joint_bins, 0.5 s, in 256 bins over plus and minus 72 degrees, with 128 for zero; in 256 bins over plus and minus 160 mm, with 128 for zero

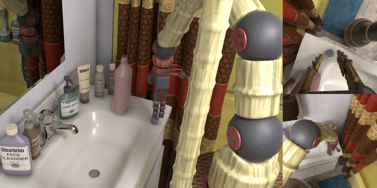R joints -7 19 41 88 0 32 -79, 575 69 71, 0 0 -100, -100 7 0, 54. Torso joints 282. Camera -502 430 901, 80 -22 -56, -21 -97 8

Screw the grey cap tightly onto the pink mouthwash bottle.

128 131 129 126 128 125 128 104 128
